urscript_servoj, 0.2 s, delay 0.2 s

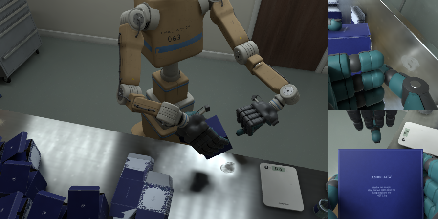R joints 32 28 88 71 -89 39, 618 -175 211, 25 70 -67, 94 -34 0, 120, tips 0 -79 180, 43 67 183, 14 67 183, -14 67 183, -43 67 183. L joints 58 8 37 66 -92 -92, 651 -19 172, -14 -79 -59, 14 58 -81, 0, tips 0 0 181, 43 -9 145, 14 -9 145, -14 -9 145, -43 -9 145. Torso joints 530. Camera 1139 -732 1125, -60 36 -72, 52 85 0
servoj([0.5582, 0.4967, 1.5304, 1.2347, -1.5580, 0.6749]) # right
rq_move(59) # right
set_thumb([0.000, -0.079, 0.180]) # right
set_index([0.043, 0.067, 0.183]) # right
set_middle([0.014, 0.067, 0.183]) # right
set_ring([-0.014, 0.067, 0.183]) # right
set_little([-0.043, 0.067, 0.183]) # right
servoj([1.0209, 0.1477, 0.6377, 1.1549, -1.6082, -1.5985]) # left
rq_move(255) # left
set_thumb([0.000, 0.000, 0.181]) # left
set_index([0.043, -0.009, 0.145]) # left
set_middle([0.014, -0.009, 0.145]) # left
set_ring([-0.014, -0.009, 0.145]) # left
set_little([-0.043, -0.009, 0.145]) # left
set_torso([0.530])

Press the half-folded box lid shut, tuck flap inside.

servoj([0.4688, 0.5864, 1.6739, 1.2381, -1.4945, 0.8862]) # right
rq_move(84) # right
set_thumb([0.000, -0.076, 0.181]) # right
set_index([0.043, 0.066, 0.183]) # right
set_middle([0.014, 0.066, 0.183]) # right
set_ring([-0.014, 0.066, 0.183]) # right
set_little([-0.043, 0.065, 0.183]) # right
servoj([1.0278, 0.1567, 0.6239, 1.1604, -1.6111, -1.6077]) # left
set_index([0.043, -0.010, 0.145]) # left
